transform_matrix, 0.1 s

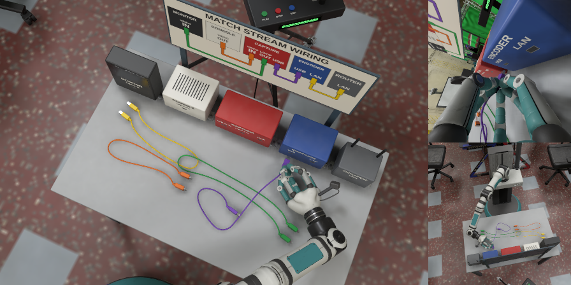R 785 -239 54, 63 75 -20, -49 19 -85, 10, tips 0 -13 144, 11 -4 144, 7 9 144, -6 12 145, -12 -6 144. Base. Camera 388 -180 1403, 27 13 -95, 43 -91 0
matrix: 0.600 -0.487 0.635 0.785 -0.636 0.191 0.748 -0.239 -0.486 -0.852 -0.195 0.054; gripper: 0.010; thumb: 0.000 -0.013 0.144; index: 0.011 -0.004 0.144; middle: 0.007 0.009 0.144; ring: -0.006 0.012 0.145; little: -0.012 -0.006 0.144
base: 0.000 0.000 0.000

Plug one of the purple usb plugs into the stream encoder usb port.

matrix: 0.559 -0.476 0.679 0.785 -0.671 0.221 0.708 -0.237 -0.487 -0.851 -0.195 0.055; gripper: 0.000; thumb: 0.000 -0.012 0.143; index: 0.009 -0.003 0.143; middle: 0.006 0.008 0.143; ring: -0.006 0.008 0.143; little: -0.010 -0.003 0.143
